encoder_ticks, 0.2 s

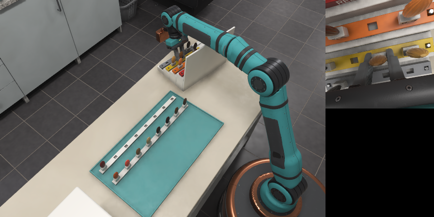R joints 4 27 72 0 101 -1, 843 -54 80, -34 2 -94, 5 100 0, 25. Base. Camera 150 753 1096, 42 -41 -81, -70 -72 0
2092,2351,2865,2045,3200,2040,25,0,0,2048

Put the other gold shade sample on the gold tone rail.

2092,2351,2866,2044,3200,2040,38,0,0,2048
